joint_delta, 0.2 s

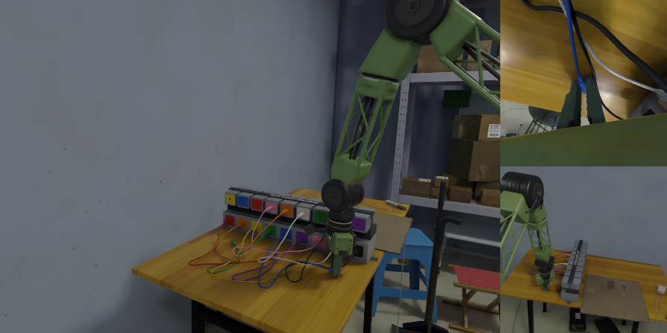R joints 10 43 123 3 13 134, 715 -113 3, 2 1 -100, 54 -84 1, 10. Torso joints 574. Base. Camera 457 751 472, 53 -83 -18, -84 -54 1

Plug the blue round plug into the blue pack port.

R495499491497510509490 B500500500
